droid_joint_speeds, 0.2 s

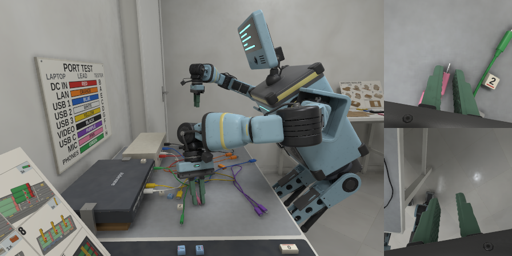R joints 147 49 -90 99 -73 102 -148, 511 -260 207, 3 2 -100, 35 -94 0, 23. L joints 136 61 -111 97 81 -95 140, 513 455 15, -9 33 -94, 96 27 1, 15. Torso joints 302. Base. Camera 513 1049 398, 2 -97 -25, -100 -2 -3

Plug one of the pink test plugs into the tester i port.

[0.00, 0.00, 0.00, 0.00, 0.00, 0.00, 0.00, 0.79, -0.02, -0.06, 0.02, -0.01, 0.02, -0.01, 0.05, 0.86, 0.000, 0.000, 0.000, 0.00]
